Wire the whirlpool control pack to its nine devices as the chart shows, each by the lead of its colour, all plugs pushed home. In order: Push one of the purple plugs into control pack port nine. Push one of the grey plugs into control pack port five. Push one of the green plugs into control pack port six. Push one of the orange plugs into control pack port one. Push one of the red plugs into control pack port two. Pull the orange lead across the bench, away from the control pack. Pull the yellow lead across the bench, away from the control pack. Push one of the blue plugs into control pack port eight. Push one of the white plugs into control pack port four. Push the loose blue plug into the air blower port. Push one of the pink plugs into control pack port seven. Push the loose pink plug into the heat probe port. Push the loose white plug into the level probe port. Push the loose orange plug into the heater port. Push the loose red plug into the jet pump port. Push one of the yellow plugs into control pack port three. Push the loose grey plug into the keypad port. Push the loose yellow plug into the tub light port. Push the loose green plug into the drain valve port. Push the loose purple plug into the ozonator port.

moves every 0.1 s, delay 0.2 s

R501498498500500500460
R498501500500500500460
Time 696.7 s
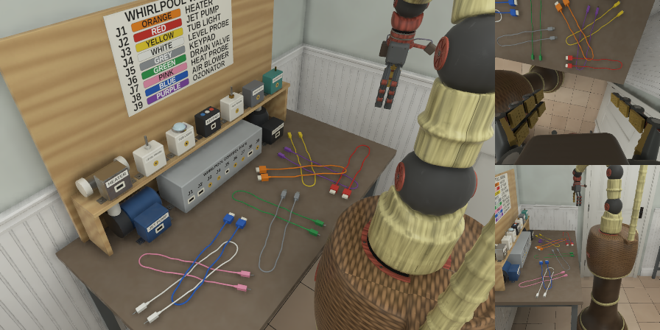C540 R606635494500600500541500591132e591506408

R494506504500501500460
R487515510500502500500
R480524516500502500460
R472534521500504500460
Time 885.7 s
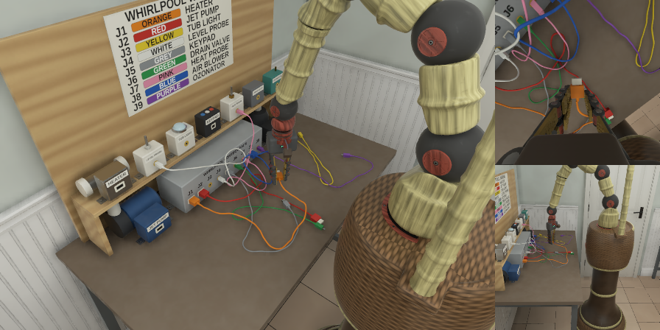C540 R523701474500600502598499521026e551534440

R459478449498485501500
R458478450499485500500
R459478450499485500500
R459478450499485500500
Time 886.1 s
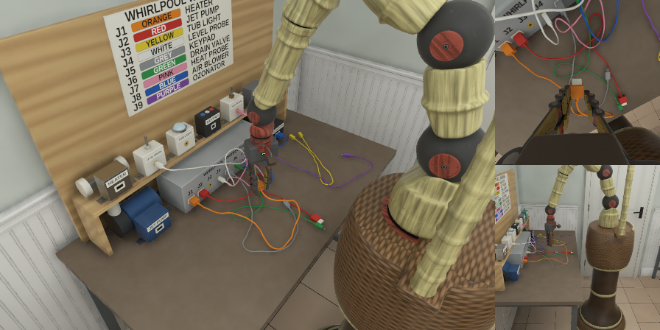C540 R505693454500600501591499541026e545529425

R459478450498485501500
R458478450498485501500
R458478450499486501500
R458478450499487500500
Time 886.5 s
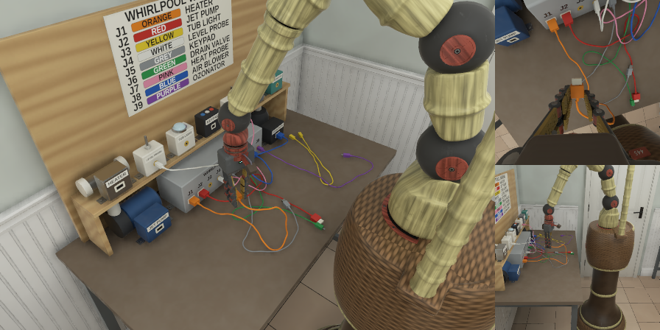C540 R488684434500600501581499559026e541526411

R457478452499488500500
R452479458498490500500
R448481468498491501500
R446486486499494501500
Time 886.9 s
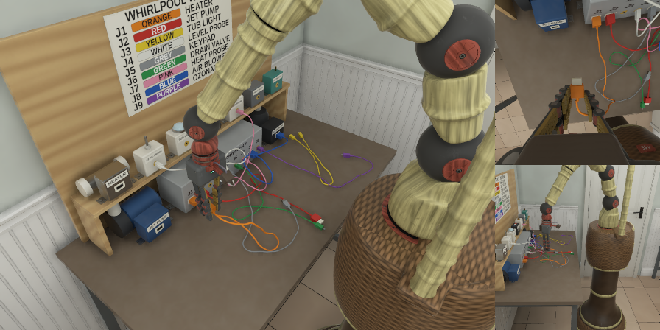C540 R470676414500600502569499572026e536526400

R445490505499496501500
R443494521
R443497531
R447500532
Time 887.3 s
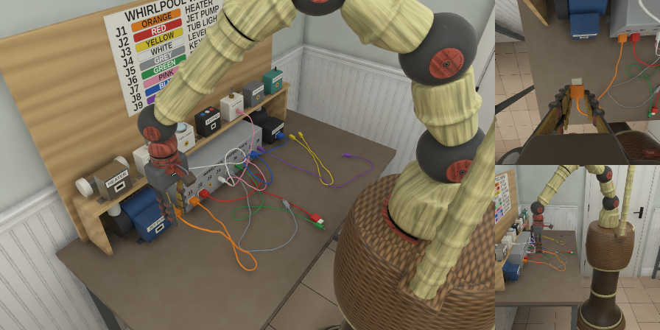C540 R447671411501600500563499578026e524534401

R453501529
R462501524
R471502520
R481502515
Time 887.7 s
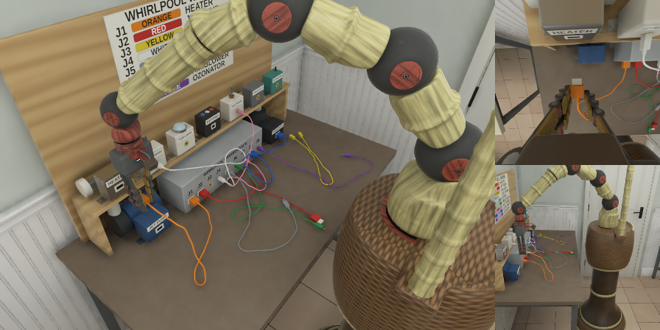C540 R423672425501600500563500578026e513547407

R489502510
R494499506
R497499504
R498498503
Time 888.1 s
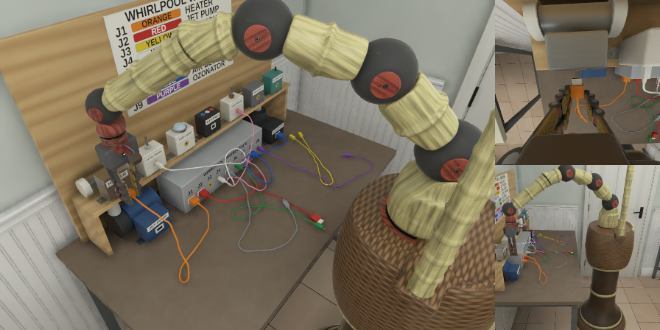C540 R417674430500600500563500578026e509553409

R499499502
R500498501
hold
hold
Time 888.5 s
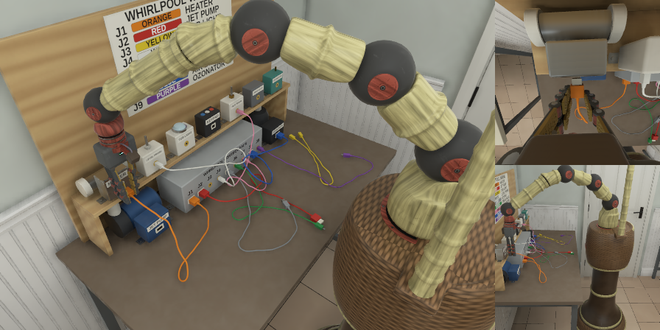C540 R416674430500600500563500578026e508554410

hold
hold
R503498500
R503497501
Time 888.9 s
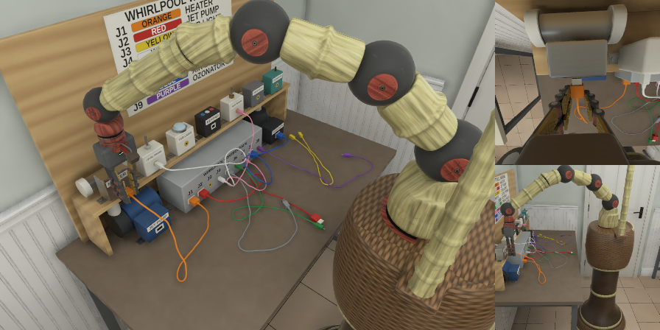C540 R416674430500600500563500578026e508554410

R503497501
hold
hold
hold
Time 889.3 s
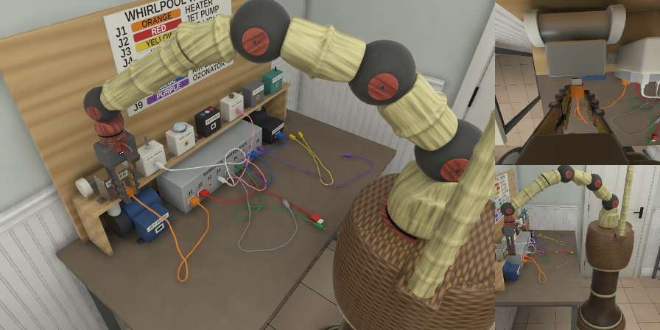C540 R416673431500600500563500578026e509554410

R501497502
R499496504501500499500
R498496504
R498498503
R499498503
R499497503
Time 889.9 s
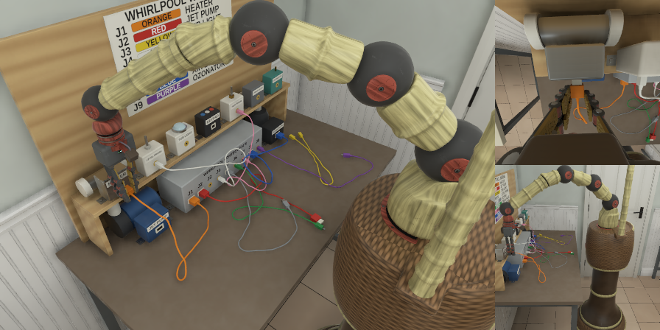C540 R415673432501600501563499578026e507555410

R499497503
R498498503
R497498505
R496496505
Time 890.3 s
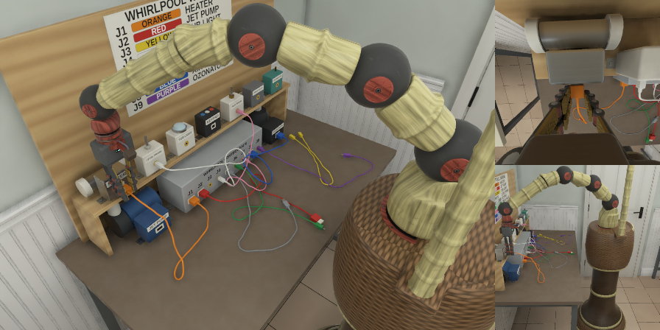C540 R414673433501600501563499578026e507557411

R495496506
R494496507
R493496507
R492496508
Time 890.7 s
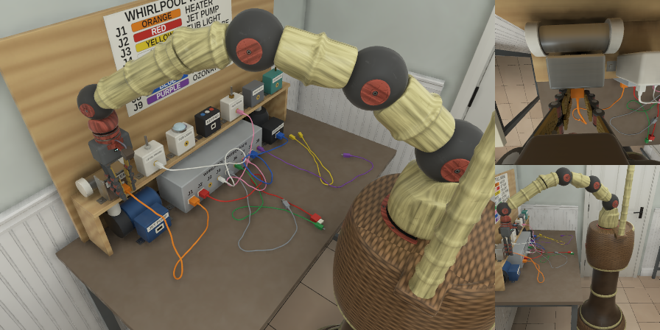C540 R413673434502600500563499578026e505559412

hold
hold
R499496503
R502497500
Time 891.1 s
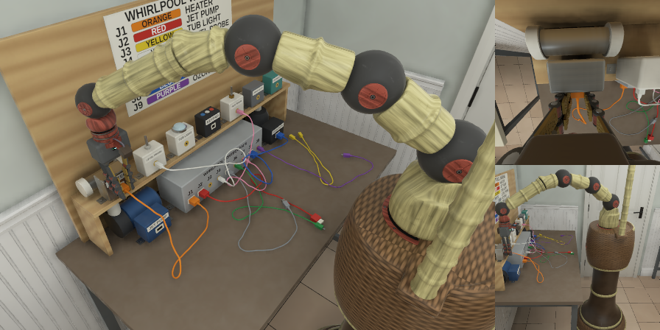C540 R412673435502600500562499578026e504562413

R503497499
R504497499
R505497499
hold
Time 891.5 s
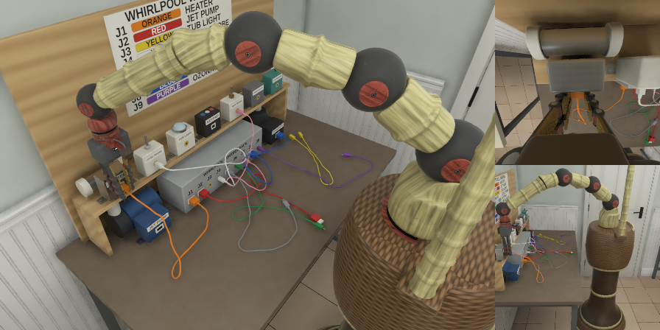C540 R412673435501600501563499578026e506559412

hold
R504497499500500500510
hold
hold
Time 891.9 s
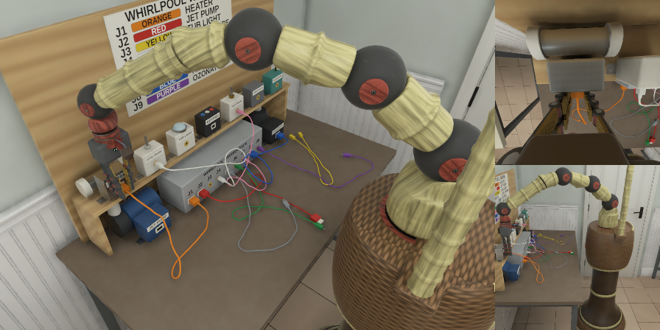C540 R412673435500600501563499578026e506558412

hold
hold
hold
R501498501
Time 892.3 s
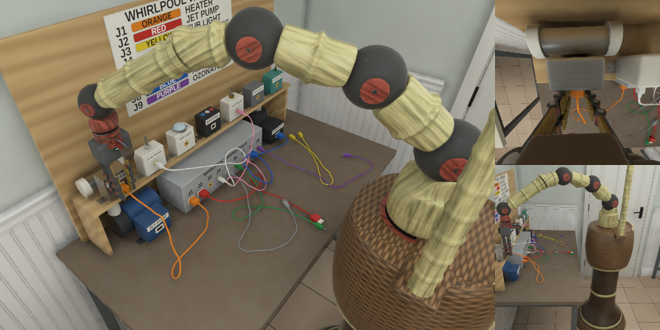C540 R412673434500600501563499578037e506558411

R501492501
R503486500
R514483494
R527486486
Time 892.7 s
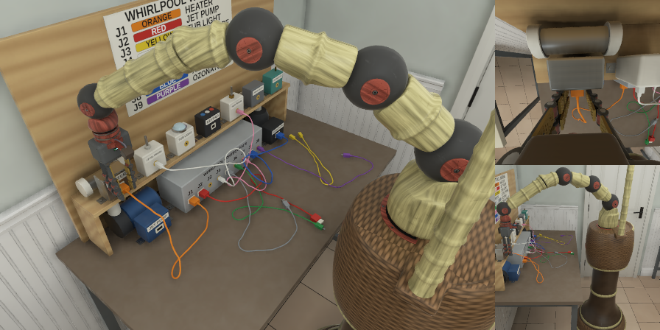C540 R412672434501600501563499578037e507557411

R542490478500502500500
R552495474500506500500
R557500476500514500500
R557503481500521499500
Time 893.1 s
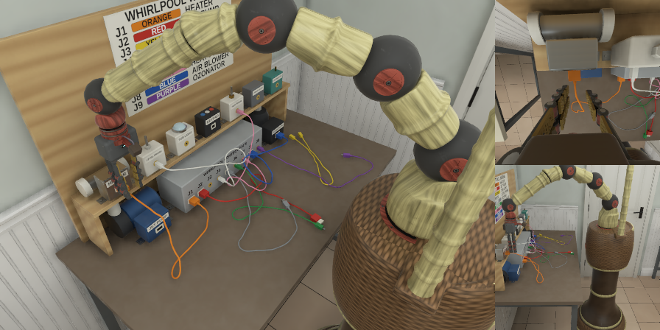C540 R424668428500600501564499577037e516542407

R556508491500527499500
R554511500499531499500
R552514508499533499500
R550514512499534499500
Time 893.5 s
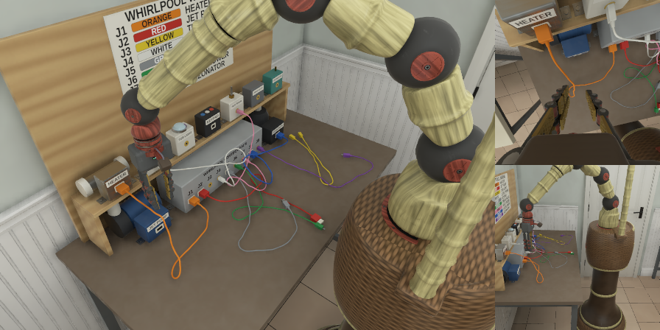C540 R449671421500600501588499548037e528531404

R548515514500535499500
R547516516500536500500
R546516516500537500500
R545516516500538500500
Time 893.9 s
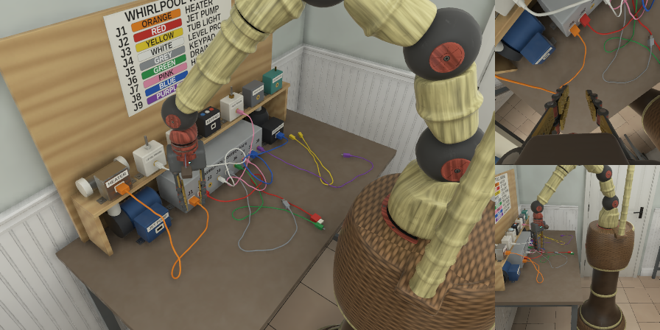C540 R466677426501600500600499506037e535528408

R543515517500538500500
R543515516500538499500
R544515516500539499500
R543515516501539500500
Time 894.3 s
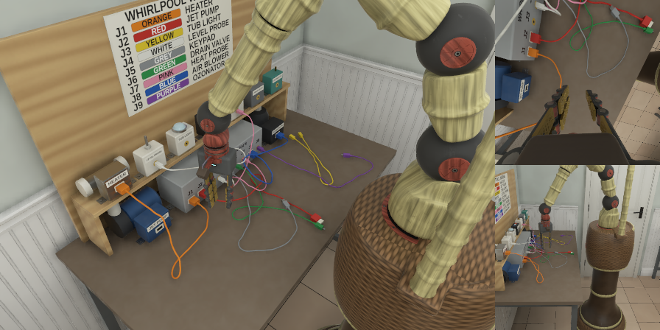C540 R484684432500600500589500454037e541527413

R544516516501538500500
R544515516501538500500
R544515517500538500500
R544516517501537500500
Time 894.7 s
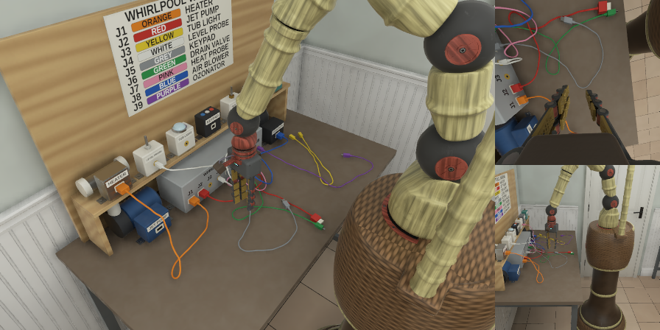C540 R504692439500600500545500411037e546527418

R544516517501537500500
R546516517501536499500
R546516518501535499500
R548518518500534500500
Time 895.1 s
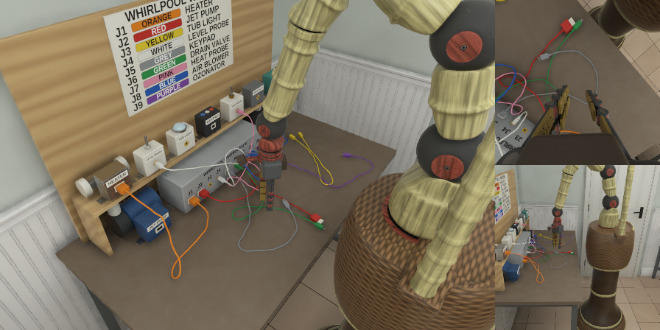C540 R520698445499600500500500400037e550530426

R549518518501532500500
R550518518501530499500
R546518517501525499500
R540519516501521500500
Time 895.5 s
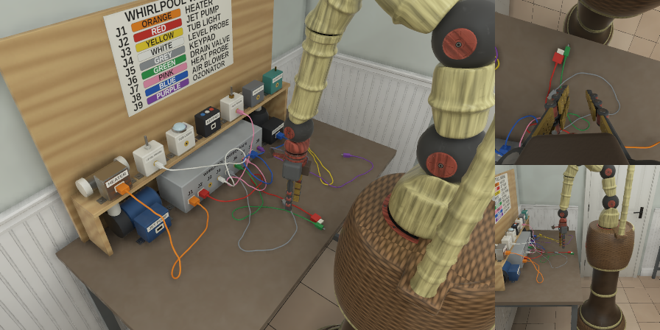C540 R539705452500600500454500411037e557534438

R531521512500514500500
R522521508500508500500
R511517505500504500500
R504512502e498514510
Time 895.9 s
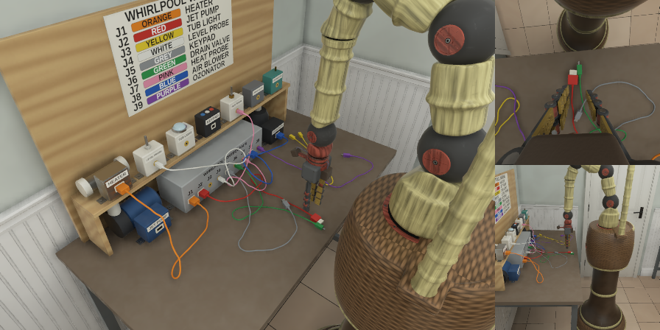C540 R555714458500600500432500427037e561542449

R502506500e497509506
hold
hold
R500498499
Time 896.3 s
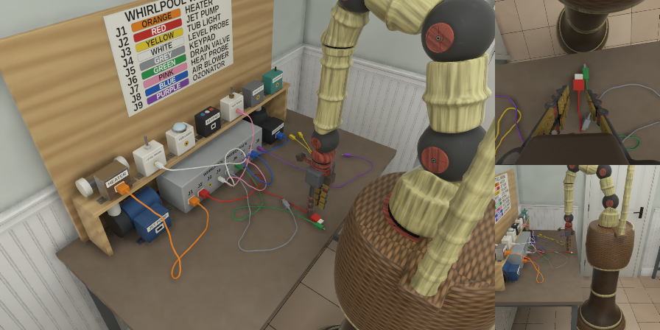C540 R556719459500600500430500429037e561545452

hold
hold
R499499500
hold
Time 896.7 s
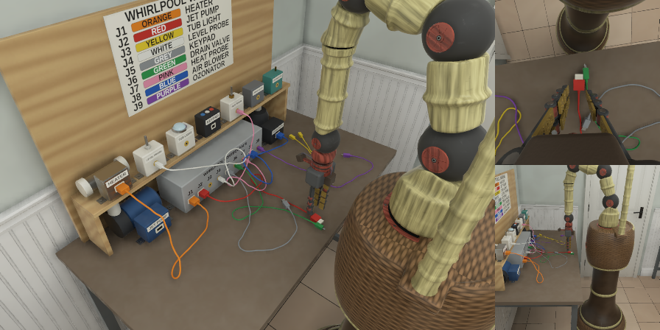C540 R556719459500600500430500429037e561545451

R499499499
hold
R501499499
hold
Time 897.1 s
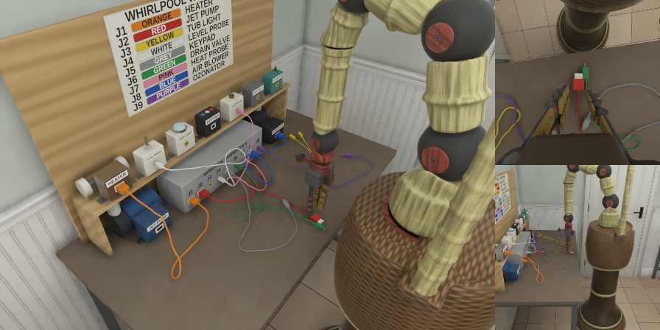C540 R556719459500600500430500429037e561545451

R501502499
R501507497
R501511496500499500500
R501510497
R501508498
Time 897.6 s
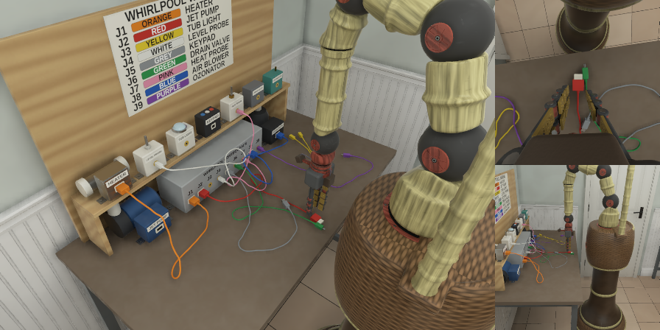C540 R556722458500600500430500428037e560548453

R501508499
R501508500
R501506500
R501503499
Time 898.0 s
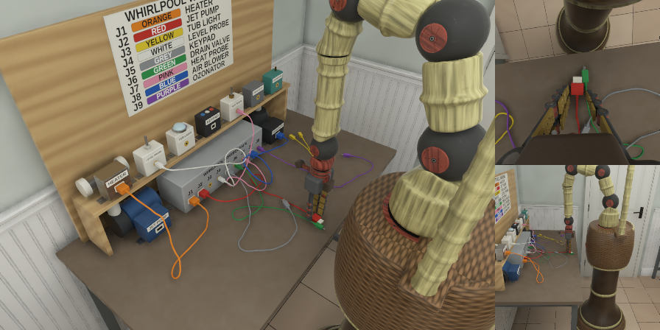C540 R556726458500600500431500428037e558552454

hold
hold
hold
hold
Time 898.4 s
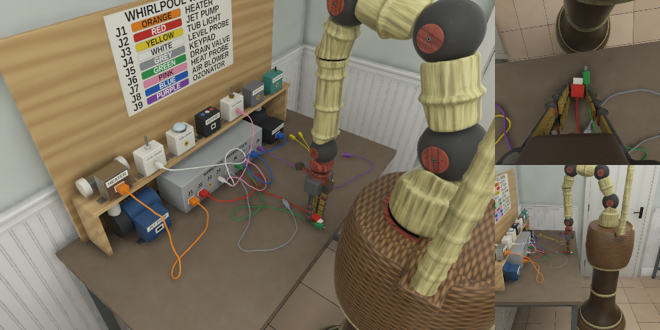C540 R556727458500600500431500428037e558553455

R500499499501500500463
hold
hold
hold
